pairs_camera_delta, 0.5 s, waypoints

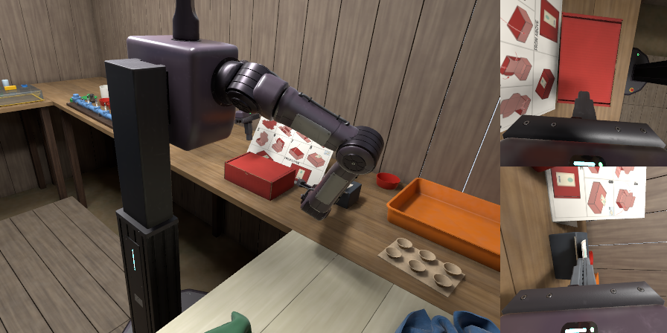R 320 77 1255, 48 -11 87, 22 -94 -24, 0. L -3 -126 1412, 10 94 31, -64 30 -71, 0. Base. Camera 698, 6 -90 -44

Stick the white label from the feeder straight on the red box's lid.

R: position x=-81 y=-20 z=-50 rotation rx=-0.8 ry=-0.3 rz=+0.5 grip=-1 | L: position x=+0 y=+0 z=-1 rotation rx=+0.1 ry=+0.0 rz=+0.0 grip=+1 | base forward=+0 left=+0 turn_left=+0.0
